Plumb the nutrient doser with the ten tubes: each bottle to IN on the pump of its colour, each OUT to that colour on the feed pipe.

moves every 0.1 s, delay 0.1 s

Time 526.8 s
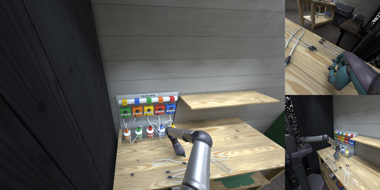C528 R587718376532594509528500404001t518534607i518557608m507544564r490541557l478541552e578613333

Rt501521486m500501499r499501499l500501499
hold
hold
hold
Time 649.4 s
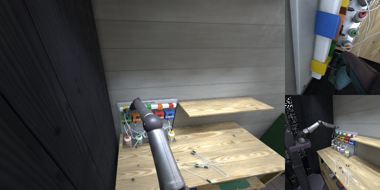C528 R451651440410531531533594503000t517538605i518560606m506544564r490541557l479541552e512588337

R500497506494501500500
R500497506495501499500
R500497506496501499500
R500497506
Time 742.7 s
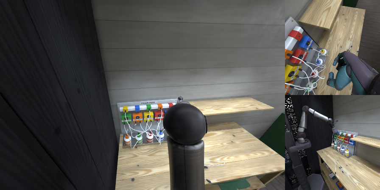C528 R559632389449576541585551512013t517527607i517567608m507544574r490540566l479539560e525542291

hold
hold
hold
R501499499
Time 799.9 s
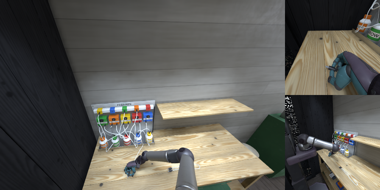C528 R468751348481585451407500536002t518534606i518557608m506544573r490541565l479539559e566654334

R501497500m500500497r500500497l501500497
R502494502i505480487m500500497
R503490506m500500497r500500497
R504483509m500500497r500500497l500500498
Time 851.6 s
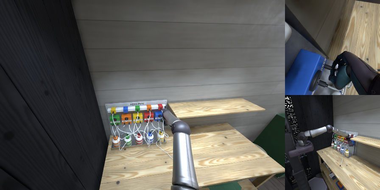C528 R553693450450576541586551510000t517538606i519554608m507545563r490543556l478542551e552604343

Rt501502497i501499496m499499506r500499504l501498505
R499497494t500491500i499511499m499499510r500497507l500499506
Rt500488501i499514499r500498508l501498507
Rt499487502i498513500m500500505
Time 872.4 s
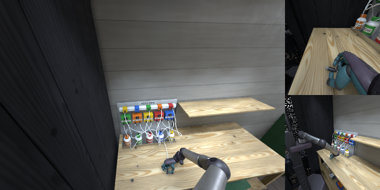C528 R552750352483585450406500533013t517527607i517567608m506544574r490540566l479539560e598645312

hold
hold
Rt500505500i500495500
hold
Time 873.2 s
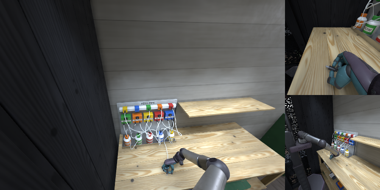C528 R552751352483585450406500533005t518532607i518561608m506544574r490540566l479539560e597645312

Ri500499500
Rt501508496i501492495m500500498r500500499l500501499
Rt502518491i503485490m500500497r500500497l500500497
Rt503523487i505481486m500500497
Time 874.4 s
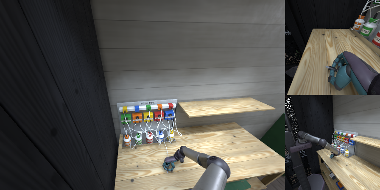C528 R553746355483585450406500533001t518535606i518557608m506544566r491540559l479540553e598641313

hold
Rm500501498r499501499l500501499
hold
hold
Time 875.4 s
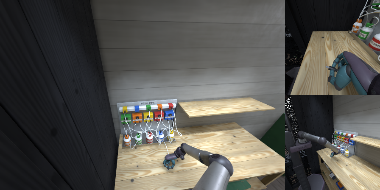C528 R554740357483585450406500533001t518535606i518557608m506545563r490543556l478541551e599637313

R495481502499503500500e506490494
R490463504498507501500e510477492
R487455507496513501500
R485459508494518501500
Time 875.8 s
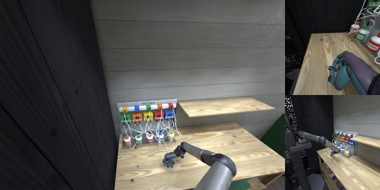C528 R552733358480584449407500537001t518535606i518557608m506545563r490543556l478541551e600634312

R484465509492521501500
R483468511491522501500
R483469512491523501500
R482470512492523501500
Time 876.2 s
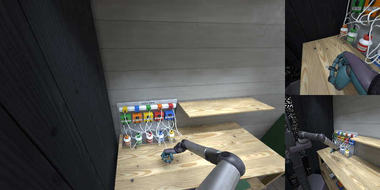C528 R546721361467579448419504558001t518535606i518557608m506545563r490543556l478541551e603625309

R481470513492523501500
R481471513492522501500
R481471514492522501500
R481472514492523501500
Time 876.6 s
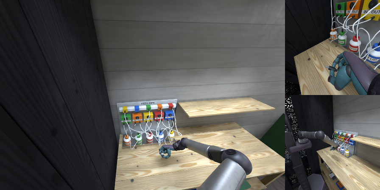C528 R539711366453574451436510577001t518535606i518557608m506545563r490543556l478541551e604617307

R480473514492523501500
R480473514492523501500
R479473515492523501500
R479474515492523501500
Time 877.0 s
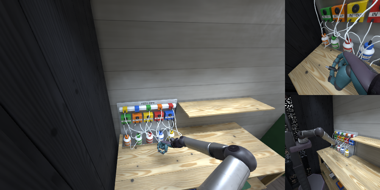C528 R533702372440569459458517589001t518535606i518557608m506545563r490543556l478541551e604608307

R479474516492522501500
R479474516492522501500
R479474516492523501500
R479475516492523501500
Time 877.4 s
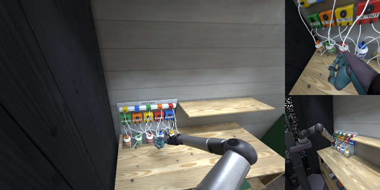C528 R525693378430565469482526595001t518535606i518557608m506545563r490543556l478541551e600598308

R478475516492523501500
R478475517492522501500
R478475517492522501500
R478476518492523501500
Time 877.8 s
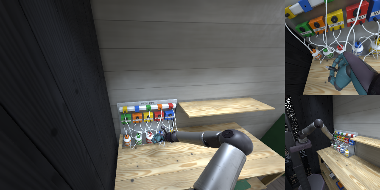C528 R518685384423562483507535593001t518535606i518557608m506545563r490543556l478541551e593587311

R478477518492523501500
R478476519492523501500
R478477519491522501500
R478477519491522501500
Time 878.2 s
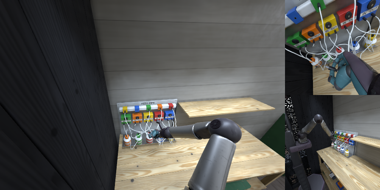C528 R511677391420560498531544584001t518535606i518557608m506545563r490543556l478541551e579574314

R478477520492522501500
R478477520492523500500
R478478521492523500500
R478477522492523500500
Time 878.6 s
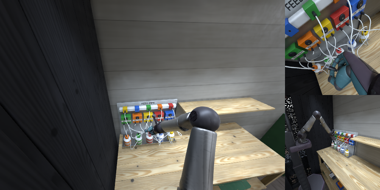C528 R504670399420559512550553568001t518535606i518557608m506545563r490543556l478541551e557562317

R479477523492523501500
R479477524493523501500
R479478525492523501500
R479479525492522501500
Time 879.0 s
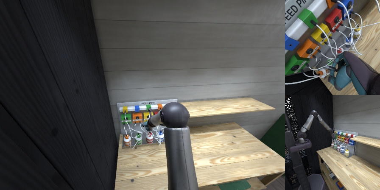C528 R497663407425560527565559548001t518535606i518557608m506545563r490543556l478541551e527555315

R480480526492523500500
R481482527492523500500
R481482531493522500500
R481483536494519501500
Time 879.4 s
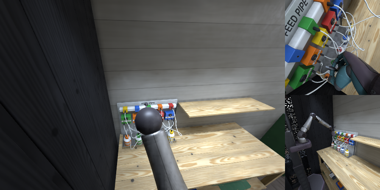C528 R490657417433563540574563524001t518535606i518557608m506545563r490543556l478541551e504560313

R482484546496513500500
R484487552
R490492540
R495496521
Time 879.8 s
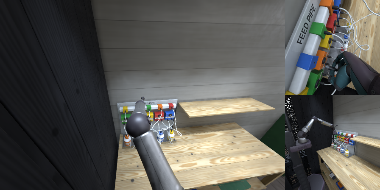C528 R485653433440565546576564510001t518535606i518557608m506545563r490543556l478541551e494571319

R499497506
hold
R501498499
R501499500500500501500
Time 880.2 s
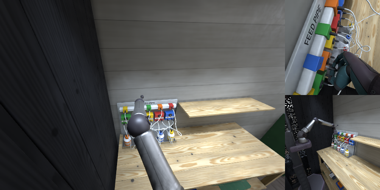C528 R483652436440565546576564510001t518535606i518557608m506545563r490543556l478541551e495576322

hold
hold
hold
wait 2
R502499503496498499500
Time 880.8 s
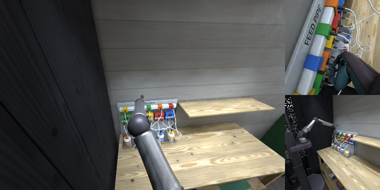C528 R483652436439565546576564510001t518535606i518557608m506545563r490543556l478541551e495576322

R502498507492496499500
R503498511490494499500
R504498512489494499500
R503498509
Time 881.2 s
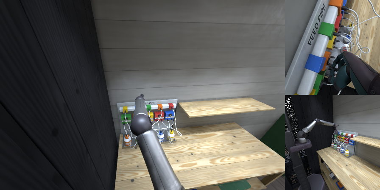C528 R483652439438569537576564508001t518535606i518557608m506545563r490543556l478541551e497580326

R502499506
R501499504
R501499504
R501498504499501500500
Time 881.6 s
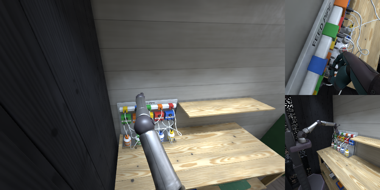C528 R484652441438571532577564507001t518535606i518557608m506545563r490543556l478541551e501586332

R500498503497503500500
R500498504496504500500
R500498505496505500500
R500498505
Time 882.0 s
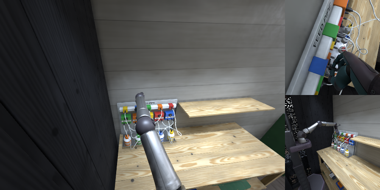C528 R483652443439572532577564502001t517535606i518557608m506545563r490543556l478541551e502590335

hold
hold
R501498502500501500500
hold
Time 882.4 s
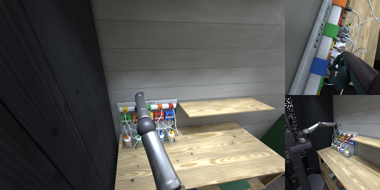C528 R483652443440573532577564499001t517535606i518557608m506545563r490543556l478541551e503594337

hold
hold
hold
R501499503502497500500
R502499503504496500500
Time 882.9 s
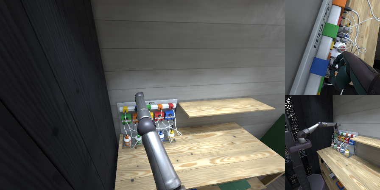C528 R483652444440573532577564498001t516535606i518557608m506545563r490543556l478541551e504594337

R502499503504496500500
R501498502503497500500
R502499500505494501500
R503500497508491501500t503515492i503484490
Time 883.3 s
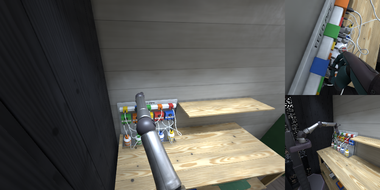C528 R483652444439572532577564503001t516535605i518557608m506545563r490543556l478541551e503592336

R503500496507492501500t501505497i501494497
Rt500499500i500501500
Rt499497500i499503500
Rt499496501
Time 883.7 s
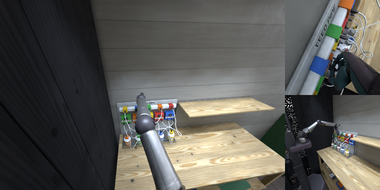C528 R484652443435569532575564514003t517534606i518558608m506545563r490543556l478541551e502586332

Rt499498500
R501498497i500501500
R501499491502505501500t500501499
R501499484503509502500
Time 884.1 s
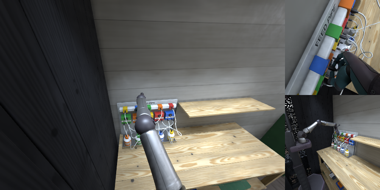C528 R484652442435569532576564514006t516531606i518561608m506545563r490543556l478541551e502585331

R501499484503508502500
hold
R501500496501502501500i500501500m500499502r500499502l500499502
Rt501500501m500499506r500498505l500499503
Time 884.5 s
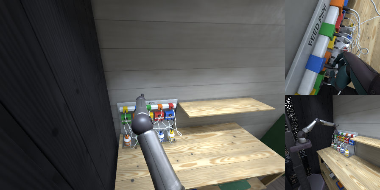C528 R484652439437567539575565510006t516532606i518561608m506545563r490543556l478541551e499579327

R501500499m500499508r500496507
Rm500499507r500498509l501499505
Rt501500500m500500506r500500508
Rr500501508l500500503
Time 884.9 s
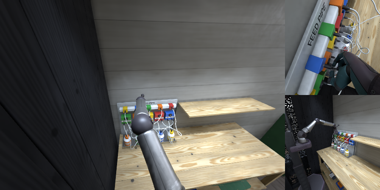C528 R484652439437567539575565510006t517532607i518562608m506543571r490539564l479540556e498579326

Rl500500502
R502499499
R503499499r500500502
Rr499501500l500499501
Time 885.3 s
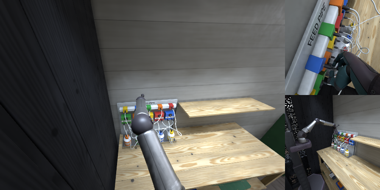C528 R484652439437567539575565510006t517532606i518562608m506543574r490540570l479540559e498579326

hold
Rr499501499
hold
Rr500500499
Rr501500498
Rt500505500i500495500r501499496
hold
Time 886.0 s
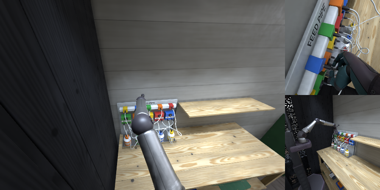C528 R484652439437567539575565509006t518532606i518562608m506543574r490541569l478539559e498579327

Ri501495500
Ri501495500
Ri501495500
Rt500497500i500499499
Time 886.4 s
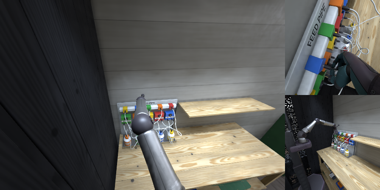C528 R484652439437567539575565509000t517537607i519556609m506543574r490540566l478539559e498579327

Rt501504497i501493496m500500499r500500498l501501499
Rt501511493i502488492m500500497r500500497l501501497
Rt502517490i503484489r500500497
Rm500500497r500500497
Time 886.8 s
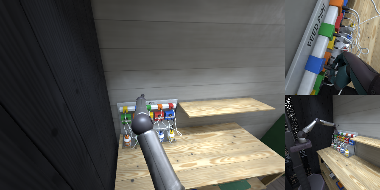C528 R484652439437567539575565509000t518537606i519554608m507543572r490540564l479540558e498579327

R502498499t501512493i502487492m500500497r500500497l500500498
Rt501507496i501491495m500500497r500500497l500500498
Rm500500497r500500497l500501498
Rt501508496m500500497r500500497l501501498
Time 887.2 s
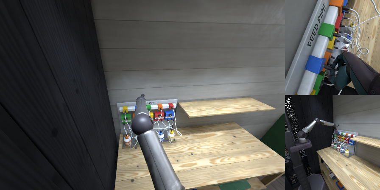C528 R484652439437567539575565510000t518537606i519554608m507544568r490540561l479540555e499579326

Rm500500497l500501498
Rm500500497r500501497l500501498
Rt501510495i502490494l500500498
R501498500t502512493i503487492m500501498l500501498
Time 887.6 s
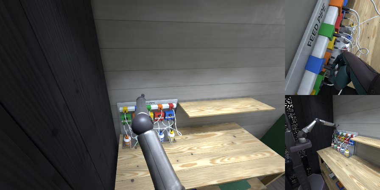C528 R484652439437567539575565510000t518537606i519554608m507544565r490541558l478541552e499579326

R501498502t502513493r499501499
R501497506t502516491i503484489
R501497508t503518488i504482487r500502499
R501497510t504521486i505479484
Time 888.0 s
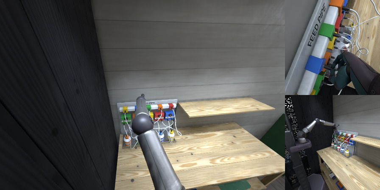C528 R484652439437567539575565509000t517538606i519554608m507545563r490542556l478542551e499579328

R501496512t504523484i506477482
Rt504525482i506475480
Rt505526480i507474478
Rr499500500
